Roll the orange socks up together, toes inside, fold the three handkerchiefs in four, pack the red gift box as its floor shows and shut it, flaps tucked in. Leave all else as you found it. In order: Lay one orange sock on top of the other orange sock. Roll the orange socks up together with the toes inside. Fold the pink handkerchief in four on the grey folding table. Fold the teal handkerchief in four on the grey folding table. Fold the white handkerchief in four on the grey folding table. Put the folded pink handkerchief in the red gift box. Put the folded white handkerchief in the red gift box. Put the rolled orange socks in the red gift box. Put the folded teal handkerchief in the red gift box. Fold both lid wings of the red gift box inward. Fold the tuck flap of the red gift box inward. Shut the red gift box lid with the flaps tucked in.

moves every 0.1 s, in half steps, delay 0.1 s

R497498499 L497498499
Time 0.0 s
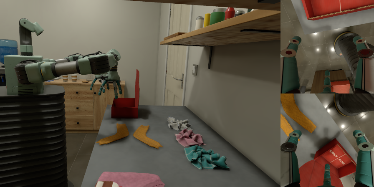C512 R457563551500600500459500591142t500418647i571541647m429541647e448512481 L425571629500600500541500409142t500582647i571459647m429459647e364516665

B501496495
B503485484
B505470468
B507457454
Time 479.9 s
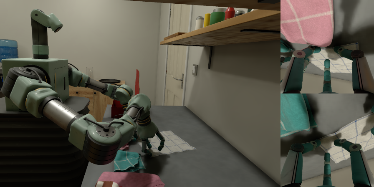C512 R516604451530593522550465579042t500471646i525515647m475515647e472560374 L499604482534591476469535588042t500529646i525486647m475486647e462563563

L495500498
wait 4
R496498502t500499501
hold
Lt500502501
hold
hold
R498500501498500501500t500498500 L498494501501498502500
R499500503495500504500 L499490503500496504500
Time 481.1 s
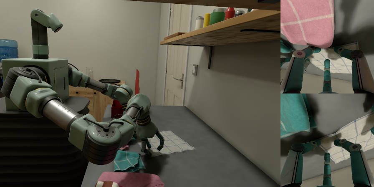C512 R516604451530593522550465579042t500471647i525515647m475515647e472560374 L498604482533591476469535588042t500529647i525486647m475486647e462563563

R501502502493498508500 L500484504502492508500
R502502504492496511500 L503480507501488513500
R502502504491496513500 L503482512503484516500t500499500
R499500503489496514500 L503488516504482518500t500498499
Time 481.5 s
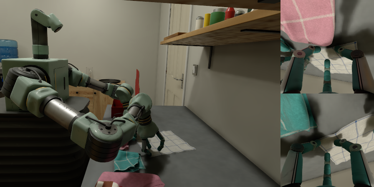C512 R516604451527594519551469581042t500471646i525515647m475515647e473558376 L498602482530593478464533588043t500531647i525486647m475486647e463561562

R499500503489496514500 L502494519507480519500
R499500503490496511500 L502496519507480519500
R499500503492496511500 L500498520507478519500
R499500503492496511500t500498501 L501498522507478519500
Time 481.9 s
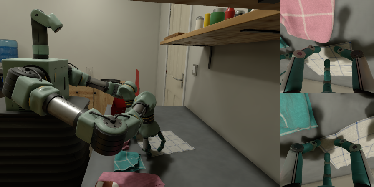C512 R516605451520597514551477583042t500471646i525515647m475515647e476556379 L499601485523596483453526584041t500529646i525486647m475486647e465559561

R499502503492496511500 L501498522507476519500
R499502503492496511500 L501500522509476518500
R501502502490496511500 L500502520509476518500
R499502503490496511500 L500502518508476516500
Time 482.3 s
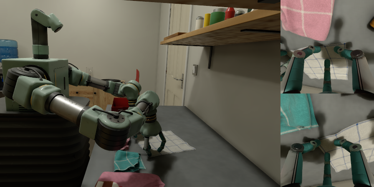C512 R516605451514599510550484585042t500471647i525515647m475515647e478553382 L499602489515598489440518578041t500529646i525486647m475486647e466557559

R499502503490496511500 L501504517508476516500
R498502501490496511500 L501508515509476515500
R498500501491496513500 L500510513509478514500
R498500501493496512500 L499512512508480512500
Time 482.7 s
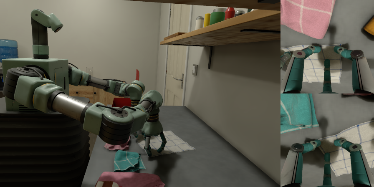C512 R516606452507600505549492587042t500471647i525515647m475515647e480551386 L499603491507600495430509570041t500529646i525486647m475486647e467555558

R500500500494496510500 L500510509507482510500
R499500503494498507500 L499508507506486508500
hold
hold
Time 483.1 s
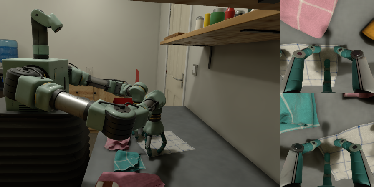C512 R516606452501600502547498588042t500471647i525515647m475515647e481549389 L499605493501600499423502564041t500529646i525486647m475486647e468555556

Rt500499500
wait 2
Rt500501500 L498500501
L498502501
L498504501
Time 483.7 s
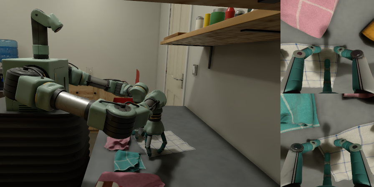C512 R516606452500600500547500588043t500470647i525515647m475515647e482549390 L499605493500600500421500562041t500529646i525486647m475486647e468555556

L498504501
Ri500500499 L498504501500498500500
L498504501
L500506500
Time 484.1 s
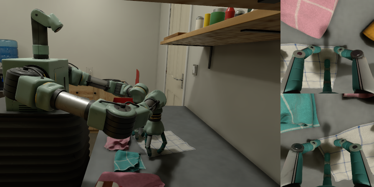C512 R516606452500600500547500588042t500471647i525515647m475515647e482549390 L499606494500600500421500562041t500529646i525486647m475486647e468556556

L500506500
Ri500500501 L498498501
hold
Li501499500
hold
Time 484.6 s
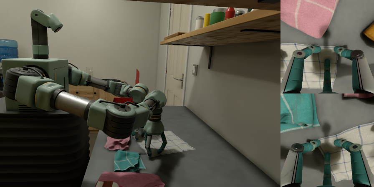C512 R516606452500600500547500588042t500471647i525515647m475515647e482549390 L500606494500600500421500561041t500529646i525486646m475486646e468556556

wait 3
Lm499500500
R497500499 L497500499
R497502499t500500499i500500499 L497502499
L497504499i500499501
L498506501m498500501
R498502501 L498504501
Rt500501500i499499500m502498499
Rt500504499i494497498m507496498
Rt500506498i492495497m509495497 Lm499499501
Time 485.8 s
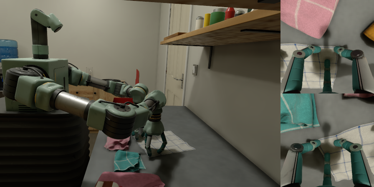C512 R516606452501600500547499588041t500471646i525514646m476514646e482549390 L500606494500600500421500561041t500529646i525486646m475486646e468556556

Rt500505499i493496498m507496498
Rt500502500i498499500m502498500 Lt500500501
Rt500500501i501501501m499500501
Rt500500501i501501501 Lt500498501i498500501m501501501
R497500504t500506499i495497499m506497498 L499504498t500494500i496502500m504503500
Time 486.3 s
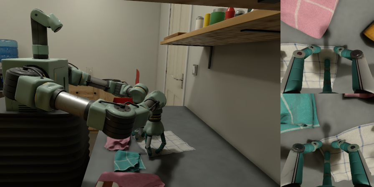C512 R516607452500600500547500588028t500476645i518511644m482510645e482549390 L499606494500600500421500561041t500529647i525486647m475485647e468556556

R495502504t500511496i487492494m513493494 L500504496i495503500m505503500
R494502507t500514495i484491492m516491492 L501504493t500493499i495503499m505503499
R495500509t500511495i487492493m513493493 L502504490t500494500i495503500m505503500
R495498509t500507498i492496497 L502502490t500494500i495502500m505502500
